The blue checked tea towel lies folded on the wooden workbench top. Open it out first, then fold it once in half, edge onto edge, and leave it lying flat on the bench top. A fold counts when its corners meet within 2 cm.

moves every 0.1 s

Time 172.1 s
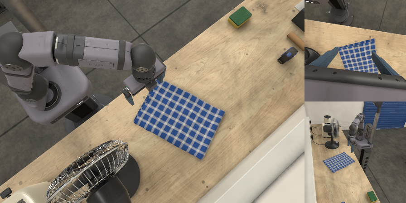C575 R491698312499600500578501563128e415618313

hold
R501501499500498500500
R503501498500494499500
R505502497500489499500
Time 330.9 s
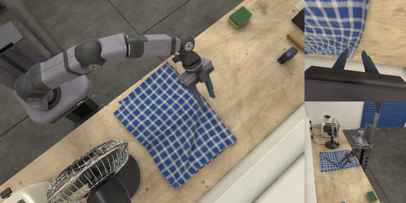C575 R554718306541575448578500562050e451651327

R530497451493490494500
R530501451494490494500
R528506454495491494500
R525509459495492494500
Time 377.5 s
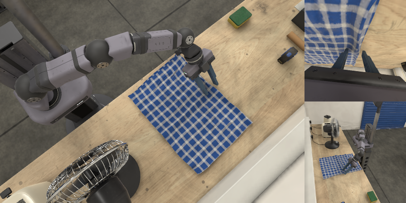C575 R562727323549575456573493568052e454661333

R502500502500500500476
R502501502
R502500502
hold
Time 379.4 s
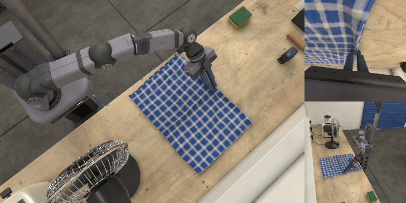C575 R564727325549575456573492568005e456668334

R501501502500500500495
R501501501
R501501501
hold
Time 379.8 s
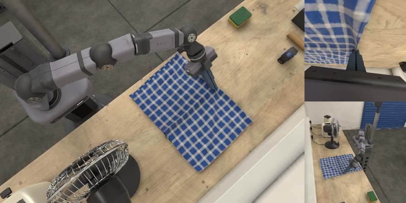C575 R564727325549575456573492568002e457669335

hold
hold
R504500502500500500512
R506501504500500500526e506540503
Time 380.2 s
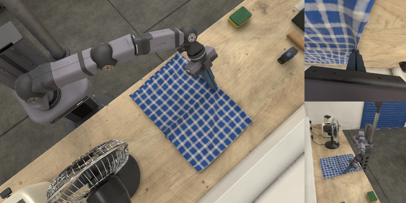C575 R565727326549575456573492568002e457672335

R506501506501499499500e504525503
R506499506501499497508e499499501
R506497506501498496500e499489501
R507498505501498497500e498492500
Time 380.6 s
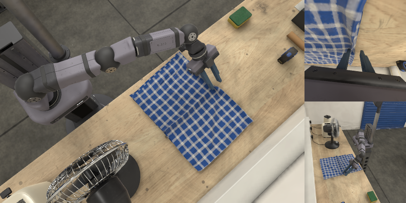C575 R567727328552574458572489569036e458677336

R505498503
R502499501500499499500
hold
hold
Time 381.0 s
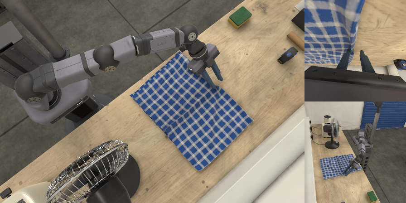C575 R569727329554573459570488570036e457674336

hold
hold
hold
R501495501501499500500
R501491502502497499500
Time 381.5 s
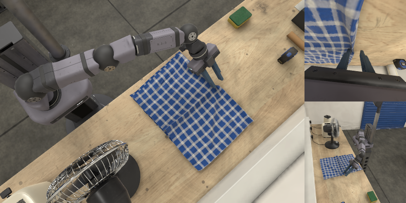C575 R569725329555574460569487571036e457674336

R501490504503496497500
R502492508504496497500
R505496511504496497500
R507500511504496496500
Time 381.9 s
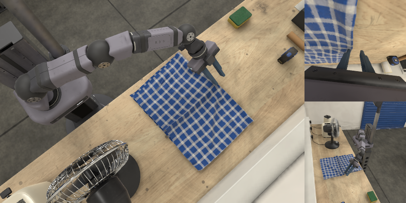C575 R570723333560573467564480574036e455664334

R506502510503496496500
R504502509503496497500
R503502507
hold
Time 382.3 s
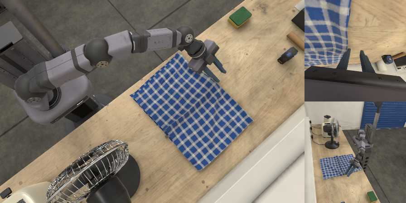C575 R572723336564571472560475576036e454661334

hold
hold
hold
R499490499501500501509
R496480497502501503538
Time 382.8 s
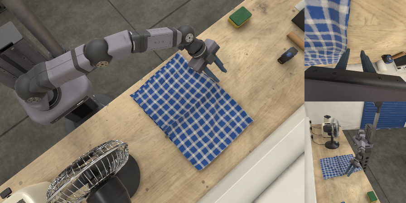C575 R572722336564572473560475576041e454661334

R489472490504502506500
R481473483505502510500
R473481474506502513500
R468493468507502514500
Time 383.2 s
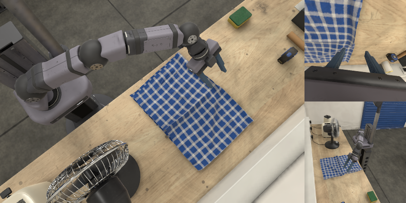C575 R563712327551583477566479572074e452654329

R465498465507503515500
R464498465507503515500
R465498465507503515500
R465499464507503515500
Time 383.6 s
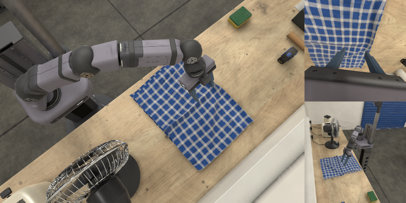C575 R549711314533593484572485567074e449646319

R465500465507503515500
R465501465507502514500
R465503465506501513500
R465506466505501512500
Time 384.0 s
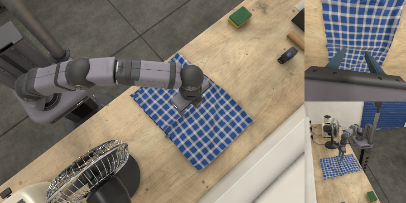C575 R532711297511599495577495564074e448644309

R467509468505501510500
R471511472504501508500
R480514481502501506500
R490518491501500503500
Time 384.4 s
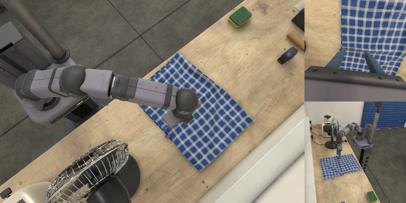C575 R521715288502600500578499563074e446642302

R497518497
R499514499
R499512500
R500511501
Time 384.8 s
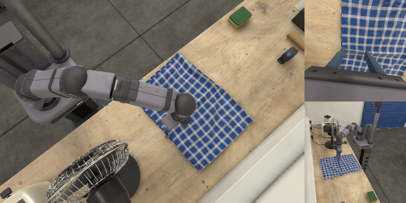C575 R520723287501600500578499563074e446642302

R500511502
R500509501
R499506500
R500502500
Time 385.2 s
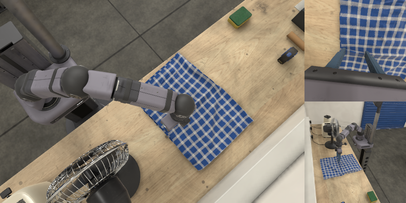C575 R520726287501600500577499563074e446642302

hold
hold
R500503500
R500505499
R500506499
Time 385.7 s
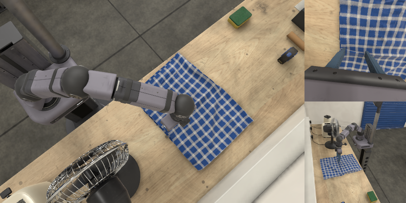C575 R520727287501600500578499563074e446643302

R501506500
R501505500
hold
R500501500
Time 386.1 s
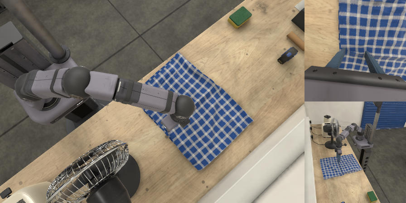C575 R521729287501600500578499563074e446643302

hold
hold
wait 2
R500491500
R500482500500500500506
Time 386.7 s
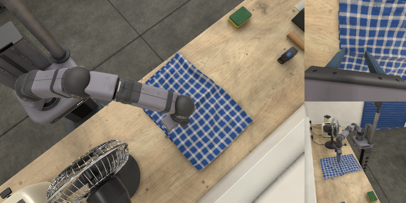C575 R520728287501600500578499563074e446643302

R500476500
R500475500500497500511
R500484500500478501500
R500495500500458501505
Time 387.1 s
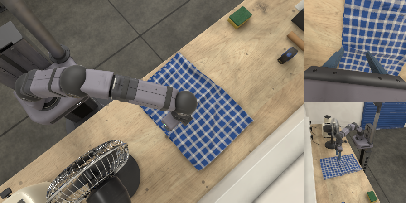C575 R521718287501600500568499573085e446642302

R500501500500448500500
R500500500500447500505
R500500500499447500500
R500501500499447500505
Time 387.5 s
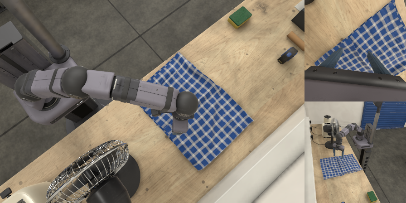C575 R521718287500600501497499600095e446643302

R500500500500446500500
R498500500500449500500
R490501500500462500500
R481502502500476500500
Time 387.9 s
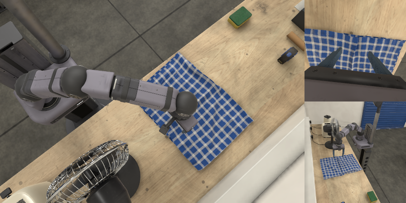C575 R519719287499600501432499574100e445641302

R476506502499483500500
R477512502499485500500
R487517502500491500500
R496518500500497500500
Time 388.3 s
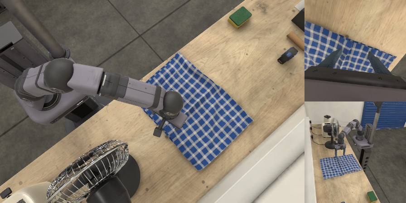C575 R510722288499600500419500558100e438634303

R499516500
R500511500
R500505500
hold
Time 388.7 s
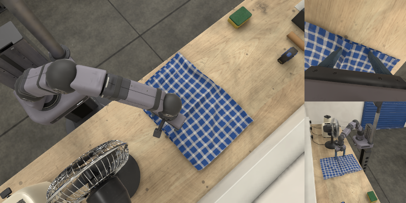C575 R510728288499600500418500557100e439635303

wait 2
R500500500
R500501500
R500502500
R500503500
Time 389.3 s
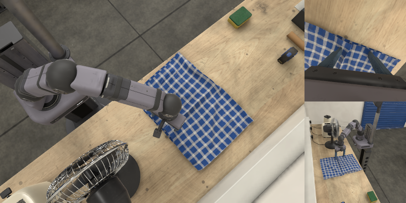C575 R510729288499600500418500557100e439635303

hold
R500502500
R500502500
R500502500
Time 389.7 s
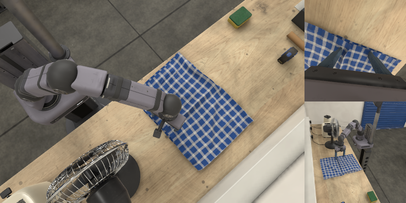C575 R510730288499600500418500557100e439635303

R500502500
hold
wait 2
R500502500501500501500
hold
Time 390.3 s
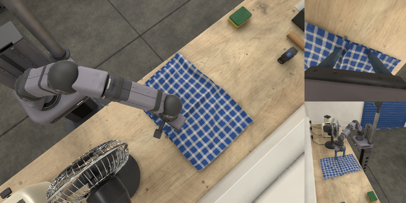C575 R510730288499600500418499557100e440635303

hold
hold
hold
R500502501500500500505
R499502501
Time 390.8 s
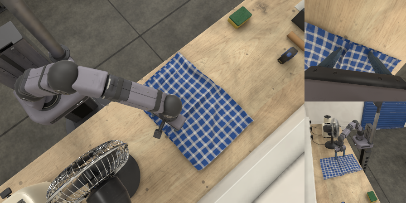C575 R510730288499600500418499557102e440635303

R499502501500500500509
R498502501
R498502502500500500505
R498502502
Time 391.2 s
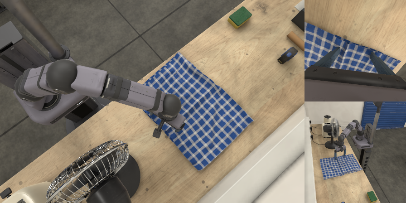C575 R510730288499600500418499557115e439635303

R498502501
hold
hold
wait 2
R499502501501500501500
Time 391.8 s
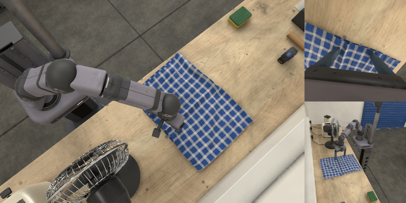C575 R509730289499600500418499557115e439634303

R499502501501500501505
R499503501
R498503502500500501506
R498502502
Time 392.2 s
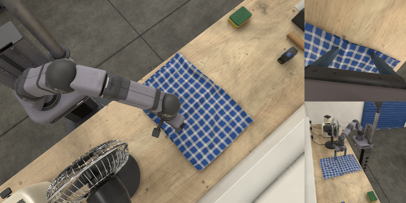C575 R509730289499600501418499558124e439634303

R498502501500500501504
R497503502
hold
hold
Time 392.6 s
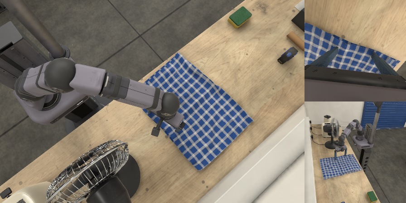C575 R508730289499600500418499558128e438634303

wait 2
R499500500
R498499501
R499498501501500500500
R499497501
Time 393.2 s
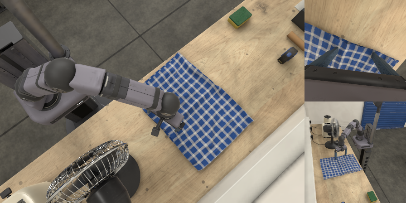C575 R508729290498600501418498558128e438634303

hold
hold
hold
R499492501
R497485503500499500482
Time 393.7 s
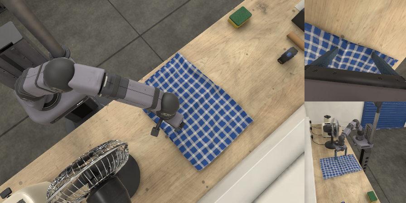C575 R508729290498600501418498558128e438633304

R489483512
R481486521500499500475
R475491529500498500500
R471496533500497500494
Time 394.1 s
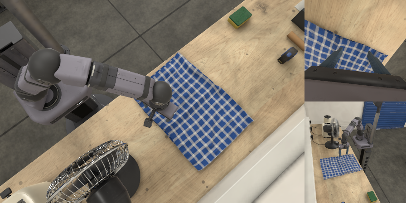C575 R501722298499600501417498556095e430626308

R471501533
R474506529500498500500
R483511519
R491513510
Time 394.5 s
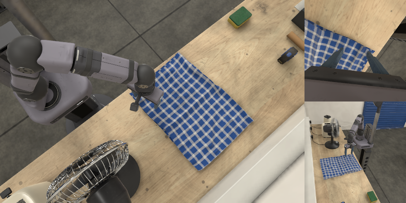C575 R490724310499600500415499553089e421621312

R497513504
R499512501
hold
R500502500
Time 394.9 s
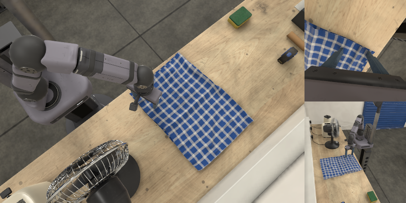C575 R489729311499600500415499553089e422622313

hold
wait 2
R500501500
R500502500
R500503500
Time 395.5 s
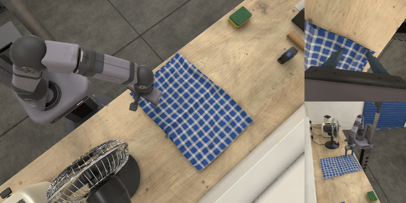C575 R489729311499600501415499553089e423622313

hold
R500502500
R500502500
R500503500
hold
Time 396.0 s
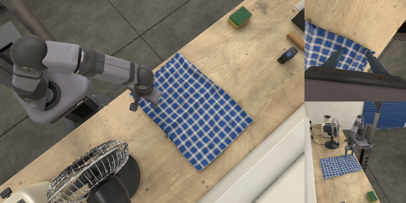C575 R489730311499600501415499553089e423622313

hold
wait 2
R499502500500500501506
R498502501
R497502502500500500507
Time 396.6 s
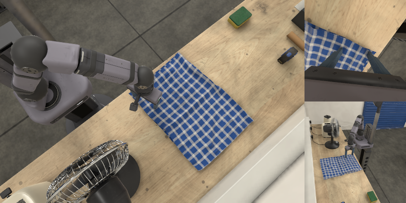C575 R489730311498600501415498553095e423622313

R496502502
R496502502501500501506
R497502502
R497503502
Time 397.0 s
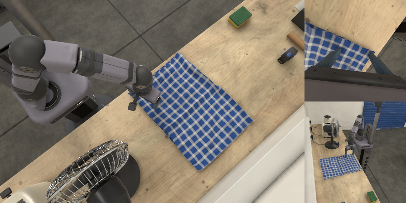C575 R488730312499600501415498553107e422621313

hold
hold
R499503500500499501500
hold
hold
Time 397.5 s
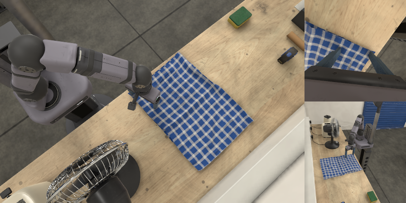C575 R488730312499600501415499553107e422621313

R499497500500500500500
R499493501
R499483501500500501500
R499473501501500501521
